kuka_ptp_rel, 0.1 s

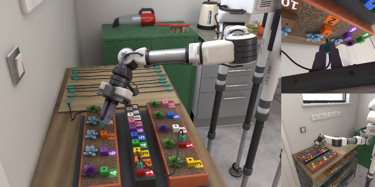R joints -60 98 98 99 124 71 100, 872 184 119, 54 36 -76, -53 84 2, 11. Torso joints 676. Base. Camera 1015 884 609, -32 -81 -48, -93 37 -1

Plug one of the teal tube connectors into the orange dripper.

PTP_REL {A1 0.01, A2 -0.11, A3 0.13, A4 -0.02, A5 0.15, A6 -0.09, A7 -0.07}
GRIP(0.0)
